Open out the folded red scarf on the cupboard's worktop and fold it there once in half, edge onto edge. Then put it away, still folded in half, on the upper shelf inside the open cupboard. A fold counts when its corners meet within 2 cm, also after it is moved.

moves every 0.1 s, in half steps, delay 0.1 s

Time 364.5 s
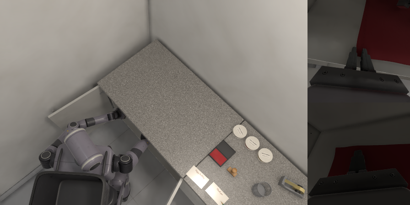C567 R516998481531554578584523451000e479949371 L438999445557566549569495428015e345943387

L495508505498500502497
L495510505
hold
hold
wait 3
R496474487492504509510 L495502503
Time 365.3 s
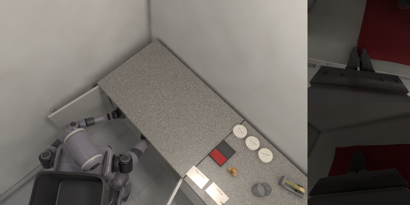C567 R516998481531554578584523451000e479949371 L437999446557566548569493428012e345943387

R490442476485506518509 L495494503
R487428461484510519519 L496488501
R480442441488520512500 L498484500
R480456423493530505529 L498486502500500500503
R479466415499536496500 L498488502
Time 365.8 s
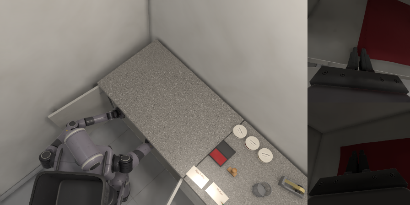C567 R513985470532566568575527439008e490954359 L436998446556567549570494428011e343942389

R483474414502536488529 L498492502500500500504
R485480416507536485500 L495494503
R489484415509536483509e498534453 L493496503
R490486413513534484500e495534452 L493496503
R492488411517534487510 L493496503
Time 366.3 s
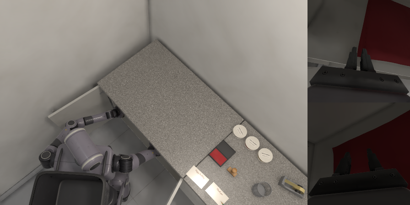C567 R508980447559558556554523419046e491962345 L435997446556567549570494428015e341941390

R496490410520532489500 L493496503
R501492407523530494507 L494496501
R507494408528528503500 L494496501
R513498409529526509505 L493496503500500500497
R516500411528524511500 L493496503500502500500
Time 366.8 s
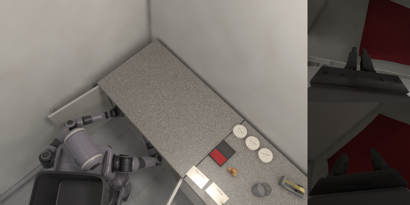C567 R508978423575545549532540414068e493967327 L433995447556567549570494428015e339941390

R518500414530522514505 L494496501502506500500
R519500416530520514500 L492496501502508500500
R521502418530520514504 L492496501500508500500
R525502419530522514500 L492496501500508500497
R527504422530520514504e484492412 L494496499502510500496
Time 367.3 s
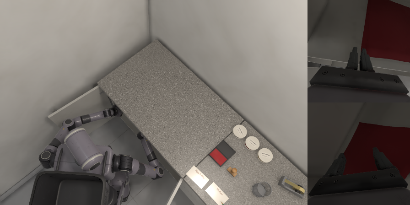C567 R512979402577543547512563423077e495966309 L431994447558567546566494425012e337940392

R526506423530518514500 L494498499502510502500
R528508424530518516504 L492498499502510502500
R530508426530520516500 L492498499502512500500
R532508427530518516504 L492498499502512500494
R533510429530518516500 L494498499502512500500
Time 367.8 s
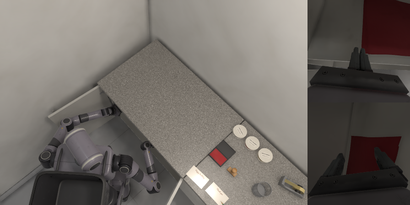C567 R520981380579541545487583446089e486961280 L429994447562567541558496418000e333938393

R535510429530518514503 L494498499502512500500
R535510433530516514500 L492498501502512500500
R529510444524512513500 L494498499502510500500
R516506468513508506500 L496500499500506500500
hold
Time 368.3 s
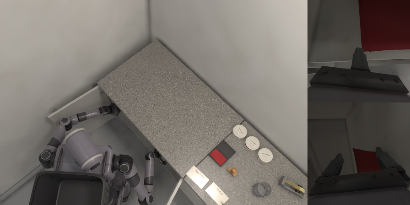C567 R528983364579541545471591470092e476956267 L428993447566566536550498413000e331937394

R502500500
R500502500500500500500
hold
R500500500
R499502504
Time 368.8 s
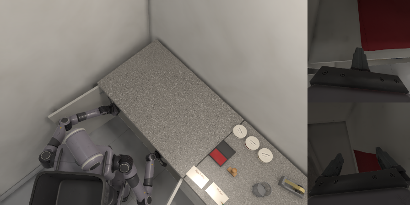C567 R529984362580540545470591472092e474956266 L428993447566566535549497413000e331937394

R500512510
R499520514
R498520510500500502500
R499514504
R500508500
